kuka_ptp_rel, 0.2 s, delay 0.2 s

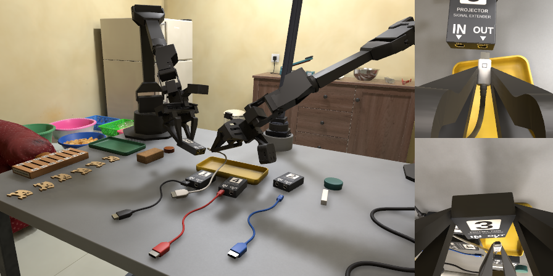R joints 48 -8 136 17 25 -49, 276 -195 849, 23 43 -87, -97 17 -17, 44. L joints 62 33 86 51 27 99, 280 -99 839, -1 -73 -69, -97 17 -17, 10. Camera 1028 235 1122, -86 -42 -29, -44 90 1

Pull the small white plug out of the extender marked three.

R: PTP_REL {A1 -0.31, A2 0.00, A3 -0.01, A4 2.28, A5 0.00, A6 -2.93}
R: GRIP(39.9)
L: PTP_REL {A1 0.00, A2 -0.01, A3 0.05, A4 0.81, A5 -0.22, A6 -0.95}
L: GRIP(5.1)
